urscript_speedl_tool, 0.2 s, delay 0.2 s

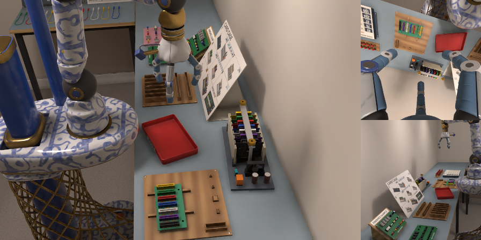R -34 578 875, -1 100 0, 18 0 98, 102, tips 0 -62 147, 49 29 147, -49 29 147. Base. Camera 1003, -2 63 78, 100 3 0

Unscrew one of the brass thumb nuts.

speedl(in_tool([-0.153, 0.092, 0.117, 0.00, 0.00, 0.31]), a=5)
rq_move(128)
set_thumb([0.000, 0.025, 0.000])
set_index([-0.032, -0.020, 0.000])
set_middle([0.032, -0.021, 0.000])
set_base([0.000, 0.000, 0.00])
